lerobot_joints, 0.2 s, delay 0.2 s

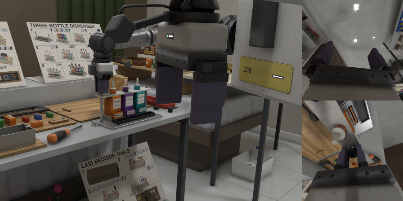R joints 46 86 -51 110 85 -85 -164, 401 -509 137, 0 0 -100, -12 99 0, 23. L joints 107 60 -95 102 100 -97 42, 506 347 294, 0 0 -100, 0 -100 0, 94. Torso joints 302. Base. Camera 719 740 400, -37 -90 -23, -93 38 4
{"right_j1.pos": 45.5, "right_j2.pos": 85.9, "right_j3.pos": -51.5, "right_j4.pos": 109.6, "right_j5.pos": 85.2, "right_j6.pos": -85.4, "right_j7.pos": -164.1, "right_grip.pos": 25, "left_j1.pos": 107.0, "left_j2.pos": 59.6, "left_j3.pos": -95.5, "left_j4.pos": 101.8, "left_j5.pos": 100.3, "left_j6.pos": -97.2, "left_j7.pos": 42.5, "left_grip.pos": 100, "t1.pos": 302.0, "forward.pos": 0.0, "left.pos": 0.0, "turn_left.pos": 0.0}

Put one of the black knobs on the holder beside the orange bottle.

{"right_j1.pos": 45.1, "right_j2.pos": 85.8, "right_j3.pos": -51.7, "right_j4.pos": 109.5, "right_j5.pos": 84.9, "right_j6.pos": -84.8, "right_j7.pos": -163.1, "right_grip.pos": 0, "left_j1.pos": 107.0, "left_j2.pos": 59.6, "left_j3.pos": -95.5, "left_j4.pos": 101.8, "left_j5.pos": 100.3, "left_j6.pos": -97.2, "left_j7.pos": 42.5, "left_grip.pos": 100, "t1.pos": 302.0, "forward.pos": 0.0, "left.pos": -0.1, "turn_left.pos": 0.0}
